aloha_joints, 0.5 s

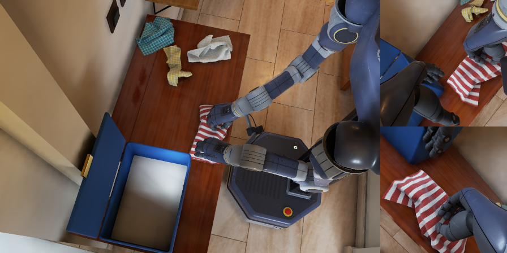R joints 4 9 -57 103 -15 -80 39, 379 45 46, -1 0 -100, 97 25 -1, 13, tips 15 33 124, 21 61 125, 4 61 125, -13 62 121, -28 63 109. L joints 39 -6 -32 129 13 -90 -25, 374 177 118, 0 0 -100, -94 35 0, 88, tips 15 4 125, 21 -99 125, 4 -98 126, -13 -99 121, -28 -99 105. Torso joints 620. Base. Camera 402 538 1233, 7 -37 -93, -97 -23 2
[0.681, -0.104, -0.552, 2.246, 0.235, -1.577, -0.430, 0.92, 0.015, 0.004, 0.125, 0.021, -0.099, 0.125, 0.004, -0.098, 0.126, -0.013, -0.099, 0.121, -0.028, -0.099, 0.105, 0.063, 0.160, -0.986, 1.802, -0.261, -1.389, 0.678, 0.13, 0.015, 0.033, 0.124, 0.021, 0.061, 0.125, 0.004, 0.061, 0.125, -0.013, 0.062, 0.121, -0.028, 0.063, 0.109, 0.620, 0.000, 0.000, 0.000]

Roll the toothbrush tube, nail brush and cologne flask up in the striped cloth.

[0.681, -0.103, -0.553, 2.245, 0.235, -1.577, -0.429, 0.92, 0.015, 0.005, 0.124, 0.021, -0.099, 0.125, 0.004, -0.099, 0.125, -0.013, -0.098, 0.122, -0.028, -0.099, 0.106, 0.073, 0.136, -0.984, 1.778, -0.276, -1.347, 0.672, 0.13, 0.015, 0.033, 0.125, 0.021, 0.061, 0.125, 0.004, 0.061, 0.126, -0.013, 0.062, 0.122, -0.028, 0.063, 0.109, 0.620, 0.000, 0.000, 0.000]
